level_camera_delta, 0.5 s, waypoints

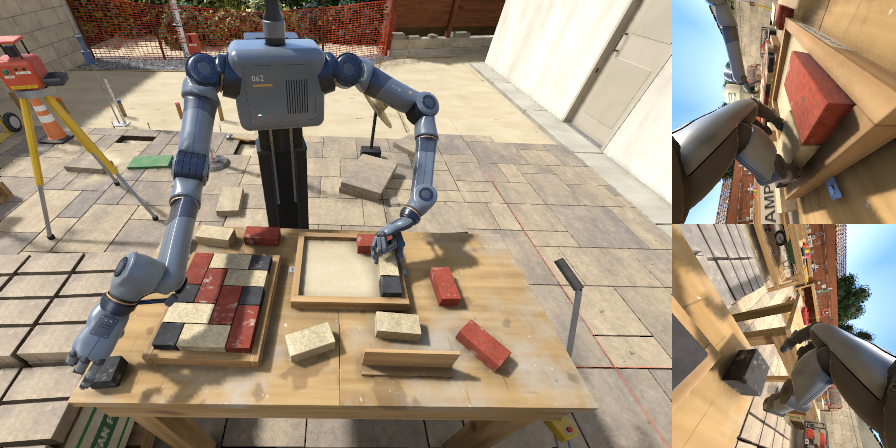R -496 676 274, -59 80 -9, 2 -11 -99, 50, tips 17 1 123, 28 92 125, 6 44 75, -13 40 66. L 185 699 601, -1 72 -69, 99 12 11, 32, tips 16 -13 124, 26 -78 125, 6 -45 64, -13 -42 57. Base. Camera 759, 3 68 73, 100 -4 0

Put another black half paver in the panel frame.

R500538501500500500485t500511500i500490500m500500500r500500500 L501499500499500500504t500503500i500497500m500500500r500501500 B500500500
